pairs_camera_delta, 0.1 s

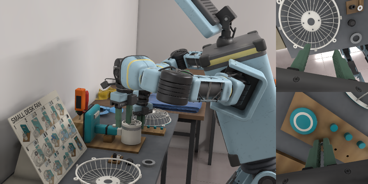R 12 177 2065, -5 96 26, 83 -11 55, 8. L -54 113 1512, -5 96 26, 60 -18 78, 48. Base. Camera 734, 5 -96 -26

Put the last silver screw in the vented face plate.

R: position x=+0 y=-27 z=-11 rotation rx=-0.1 ry=+1.7 rz=+0.5 grip=-8 | L: position x=+0 y=+0 z=+0 | base forward=+0 left=+0 turn_left=+0.0
